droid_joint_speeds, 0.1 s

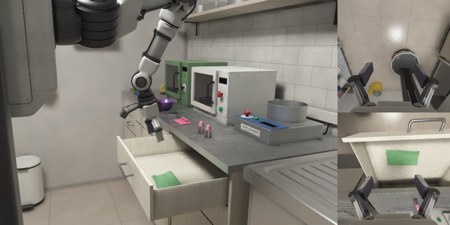R joints 125 51 121 -115 -39 -21, 379 -488 952, 0 -23 -97, 100 0 0, 96. L joints 128 0 100 0 -28 0, 564 247 1061, 0 0 -100, 0 -100 0, 96. Torso joints 826. Camera -584 -172 1276, 91 -35 -22, -35 -94 1

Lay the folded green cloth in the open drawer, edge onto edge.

done
